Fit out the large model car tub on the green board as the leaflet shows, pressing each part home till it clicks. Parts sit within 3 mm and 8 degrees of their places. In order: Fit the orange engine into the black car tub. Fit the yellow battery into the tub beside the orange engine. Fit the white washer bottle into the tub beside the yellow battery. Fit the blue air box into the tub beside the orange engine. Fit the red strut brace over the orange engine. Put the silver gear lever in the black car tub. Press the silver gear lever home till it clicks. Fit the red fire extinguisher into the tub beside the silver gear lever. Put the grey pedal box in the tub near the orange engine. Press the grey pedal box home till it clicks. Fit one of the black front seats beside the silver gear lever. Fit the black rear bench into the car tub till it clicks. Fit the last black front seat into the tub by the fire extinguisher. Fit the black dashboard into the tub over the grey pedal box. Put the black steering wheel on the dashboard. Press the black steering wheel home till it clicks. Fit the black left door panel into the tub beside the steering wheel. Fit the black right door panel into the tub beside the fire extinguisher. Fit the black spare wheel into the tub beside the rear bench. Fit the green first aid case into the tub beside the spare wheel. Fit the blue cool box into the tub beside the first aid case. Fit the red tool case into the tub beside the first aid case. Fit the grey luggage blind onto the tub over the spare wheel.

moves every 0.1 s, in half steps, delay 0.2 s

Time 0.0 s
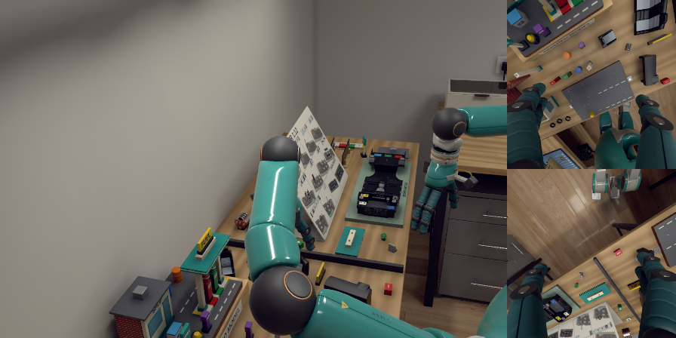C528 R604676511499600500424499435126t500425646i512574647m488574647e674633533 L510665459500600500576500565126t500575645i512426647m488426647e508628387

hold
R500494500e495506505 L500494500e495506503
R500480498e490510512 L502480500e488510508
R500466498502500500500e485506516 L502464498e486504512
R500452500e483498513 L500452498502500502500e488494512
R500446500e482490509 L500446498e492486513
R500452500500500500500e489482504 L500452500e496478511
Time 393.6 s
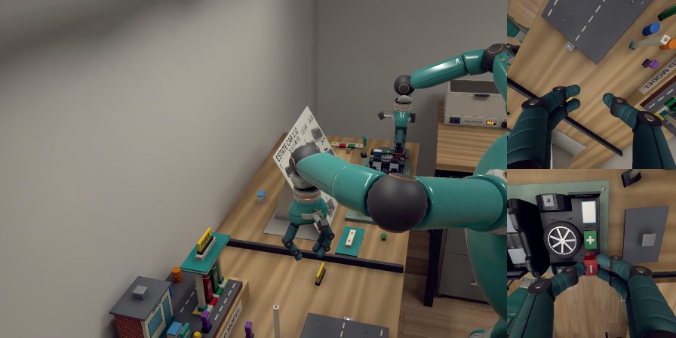C528 R623708674501600502531498595013t500484644i512514646m488514646e685622644 L525686492500600500406500466032t500525646i512476646m488476647e555615426

R500512500
R500506500
hold
hold
hold
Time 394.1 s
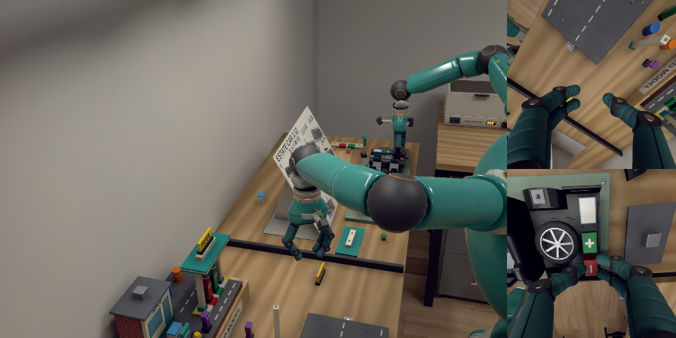C528 R623711674503600503531496595013t500484644i512514646m488514646e684623644 L525686492500600500406500467032t500525646i512476646m488476647e555615426

R500502500
hold
hold
R500506500
R500508500
R500510500
R500512500
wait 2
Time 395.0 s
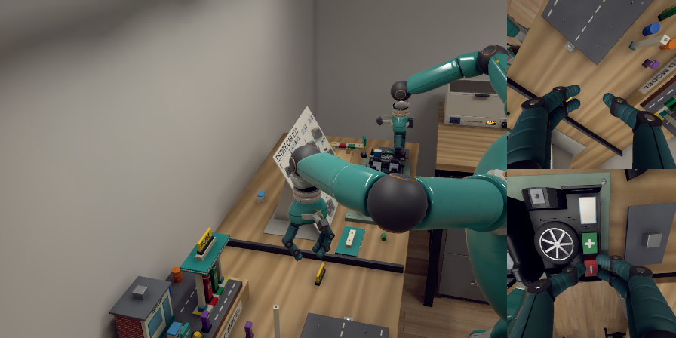C528 R623712674503600503531496595013t500484644i512514646m488514646e683623644 L525686492500600500406500467032t500525646i512476646m488476647e555615426

hold
hold
hold
R502506500
R502500500
R500498500
R500496500
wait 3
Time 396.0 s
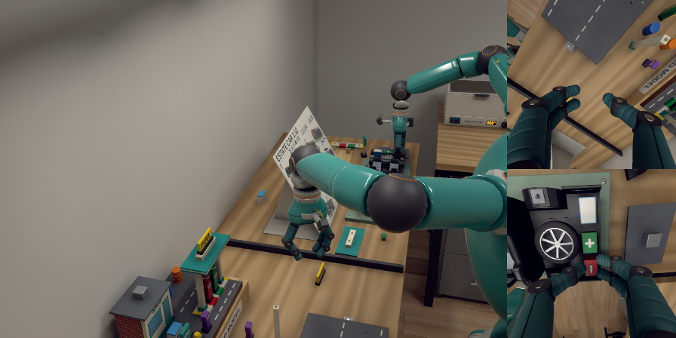C528 R623711674503600503531497595014t500484645i512515646m488514646e684623644 L525686492500600500406500466032t500525646i512476646m488476647e555615426

hold
hold
hold
Rt500511496i500492497m500491497
Rt500504499i500497499m500497499
Rt500499500i500501500m500501500
Rt500498500i500502500m500502500
Ri500502500
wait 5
R500486500 L500486500
R500470500t500498500i500502500m500502500 L500470500
R500460500t500499500i500503500m500503500 L500462500
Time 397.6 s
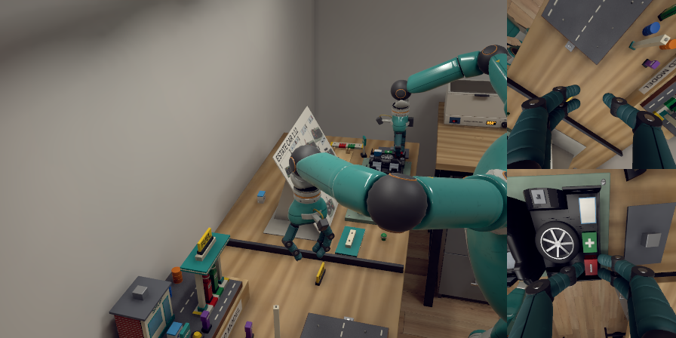C528 R623711674503600503531497595018t500481645i512517646m488516646e684622644 L525686492500600500406500467032t500525646i512476646m488476647e555615426

R500462500t500498500i500503500m500504500 L500464500
R500470500t500498500 L498470500
R500482500i500502500 L500480500
Ri500501500 L500490500
hold
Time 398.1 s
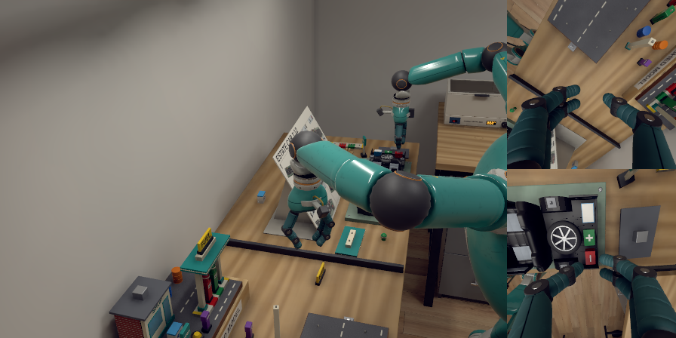C528 R623702674503600503531497595024t500479645i512520646m488520646e687620644 L525677492500600500406500467032t500525646i512476646m488476647e556613425

R500500500
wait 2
B503497500
B507492500
B512486500
B517481500
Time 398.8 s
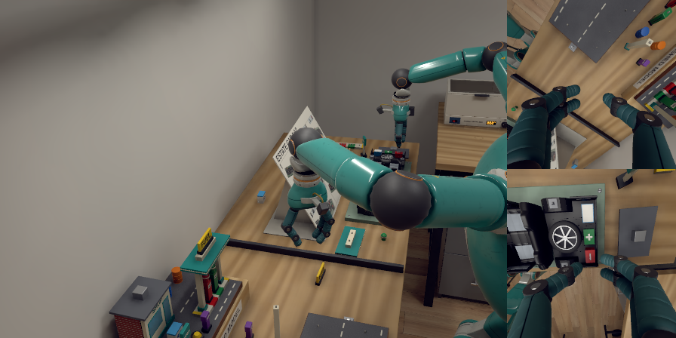C528 R623700675503600503531496595025t500478645i512521646m488520646e686620645 L524676493500600500406500466032t500525646i512476646m488476647e556613427

B521476500
B525472500
B528469500
B530467501
B532465501
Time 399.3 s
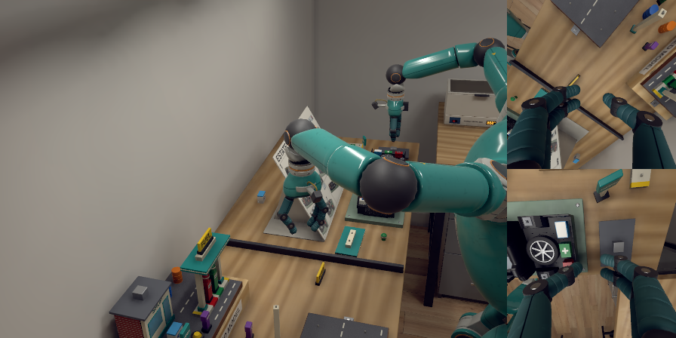C528 R621701691503600503531496595025t500478645i512521646m488520646e684620663 L522676509500600500406500466032t500525646i512476646m488476647e553613445

B532464500
B532465500
B531466500
B529467500
B527470500
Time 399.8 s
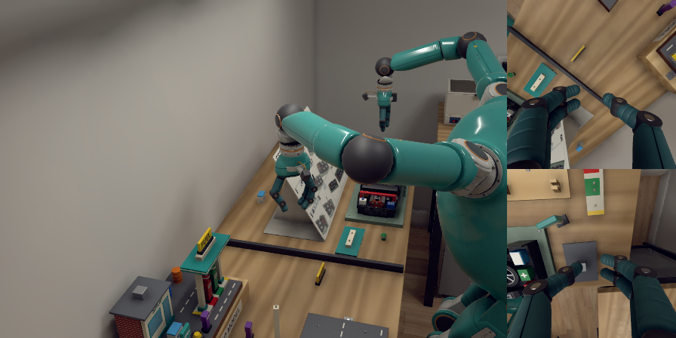C528 R616701717503600502531497595025t500478645i512521646m488520646e679620689 L518676535500600500406500466032t500525646i512476646m488476647e549613471

B524474500
B520478500
B516482500
B511488500
B506493500
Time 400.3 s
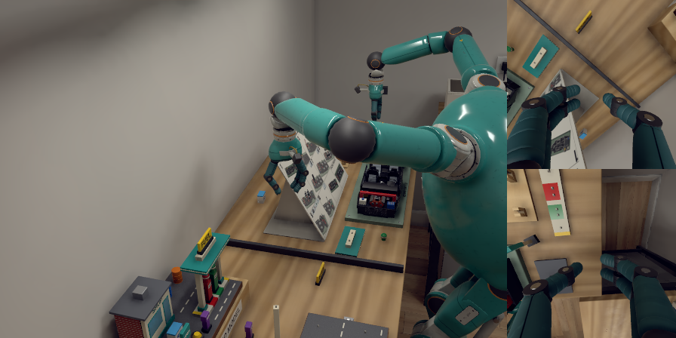C528 R613701737503600502531497595025t500478645i512521646m488520646e677620707 L515676555500600500406500466032t500525646i512476646m488476647e547613489

hold
hold
hold
hold
hold
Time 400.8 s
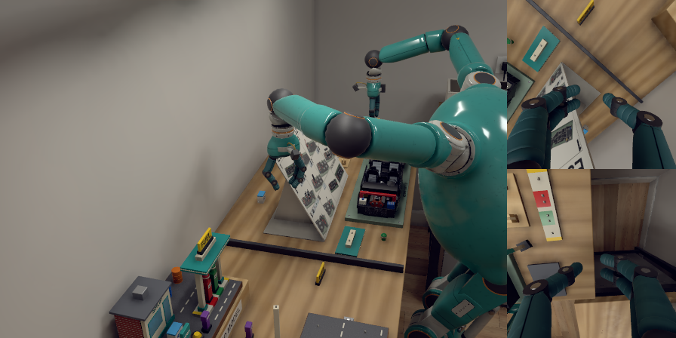C528 R613701740503600503531497595025t500478645i512521646m488520646e676620709 L515676558500600500406500466032t500525646i512476646m488476647e546613491

hold
hold
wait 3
R483502491
R465504479
R447506468
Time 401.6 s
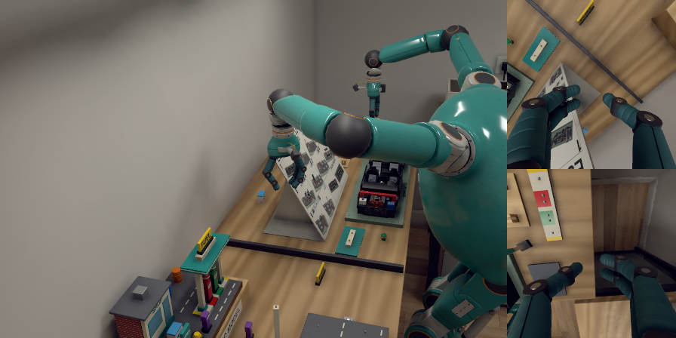C528 R613701740503600503531497595025t500478645i512521646m488520646e675620710 L515676558500600500406500466032t500525646i512476646m488476647e546613491

R430506459500500502500
R412508449
R399510441498498502500e415498487
R392510436498498502500e404498481
R390508435500500502500
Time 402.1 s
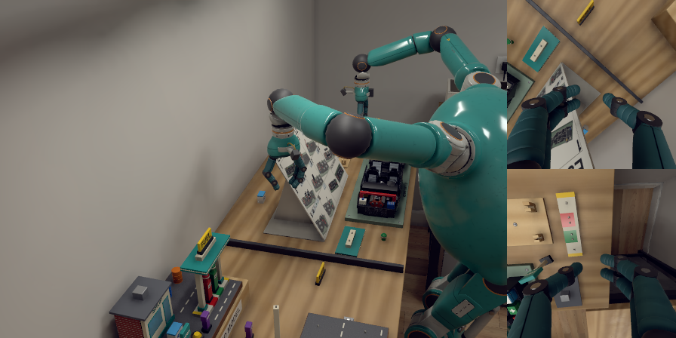C528 R594703729503600502531497595025t500478645i512521646m488520646e658620709 L515676558500600500406500466032t500525646i512476646m488476647e546613491

R390510435499500504500
R392510436
R390510435e401524454
R390512435498498502500e401528443
R393510438499498504500e407530439
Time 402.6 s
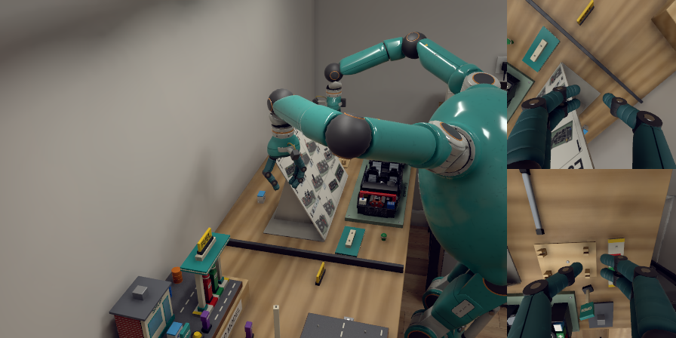C528 R563706712501600501530499595025t500478645i512521646m488520646e630625700 L515676558500600500406500466032t500525646i512476646m488476647e546613491

R402514444
R427526456500500502500
R454540473
R479540490500500502500
R492528497
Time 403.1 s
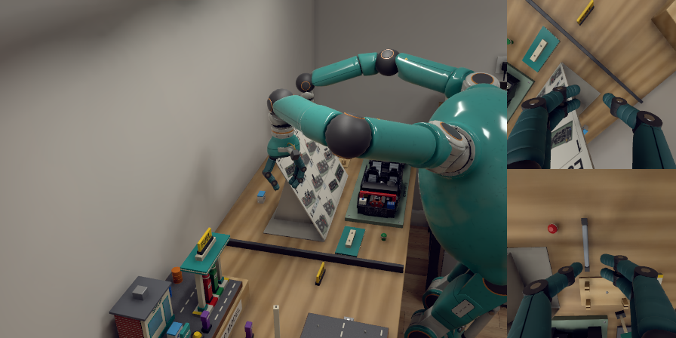C528 R539711697500600499530501595025t500478645i512521646m488520646e610637685 L514676558500600500406500466032t500525646i512476646m488476647e546613491

R500516500
R500510500
hold
R500502502
hold
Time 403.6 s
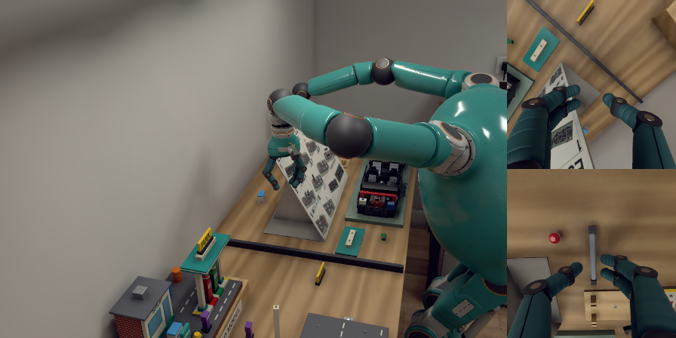C528 R537717696499600499530501595025t500478645i512521646m488520646e609640684 L515676558500600500406500466032t500525646i512476646m488476647e546613491

hold
hold
R502516500
R504530503
R504534503
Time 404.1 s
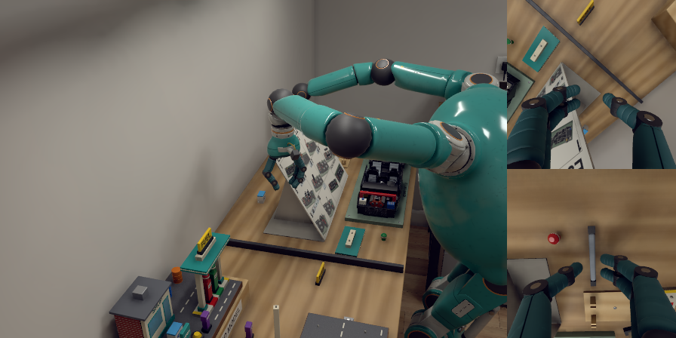C528 R537718697499600500530501595025t500478645i512521646m488520646e609640684 L515676558500600500406500466032t500525646i512476646m488476647e546613491

R500526502500502500500
R500518500
R500508498
R500504500
hold
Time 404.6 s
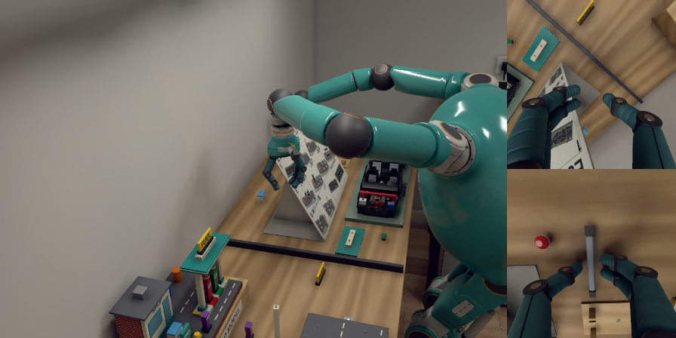C528 R537724697499600499531501595025t500478645i512521646m488520646e608644684 L515676558500600500406500466032t500525646i512476646m488476647e546613491

hold
hold
Rt500503500i500495500m500496500
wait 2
Rt500503500i500495500m500496500
Rt500503500i500495500m500496500
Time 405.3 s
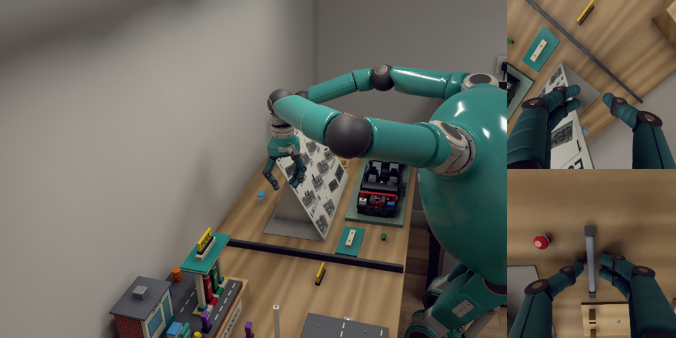C528 R537724697499600499531501595019t500481645i512517646m488517646e608645684 L515676558500600500406500466032t500525646i512476646m488476647e546613491

Rt500503500i500495500m500496500
Rt500503501i500495500m500496500
Rt500503501i500495500m500496500
Rt500504500i500495500m500496500
Rt500499500i500500499m500496500
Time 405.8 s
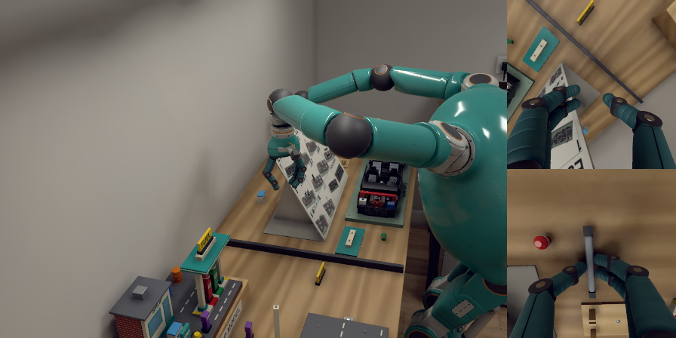C528 R537724697499600499531501595009t500485646i512511647m488512646e608645684 L515676558500600500406500466032t500525646i512476646m488476647e546613491

Rt500504498i500497498m500498499
Rt500512495i500491496m500493497
Rt500521491i500485494m500488494
Rt500521490i500483493m500486493
Rm500485493
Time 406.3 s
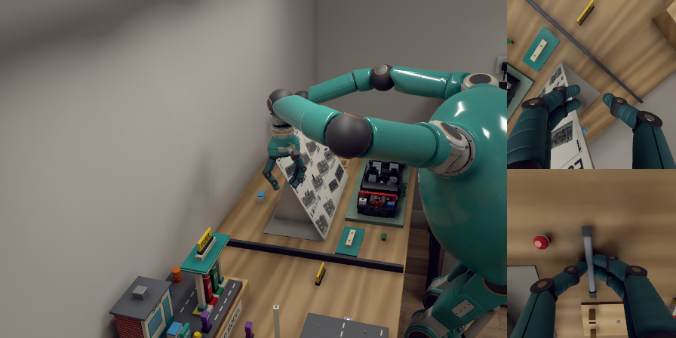C528 R537724697499600499531501595006t500487645i512509646m488510646e608645684 L515676558500600500406500466032t500525646i512476646m488476647e546613491

hold
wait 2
R500486500
R502470498
R507450497e510456510
R517438495
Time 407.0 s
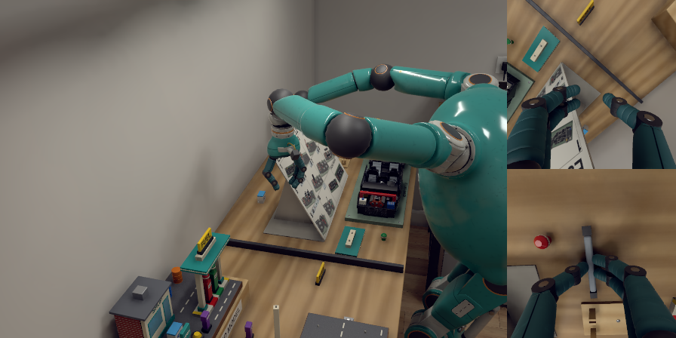C528 R537722697499600499531501595005t500487645i512509647m488510646e609642684 L514676558500600500406500466032t500525646i512476646m488476647e546613491

R545438490
R573446481
R594458472500502500500e581422549
R608470463e587430544
R614476454498502498500e589442538
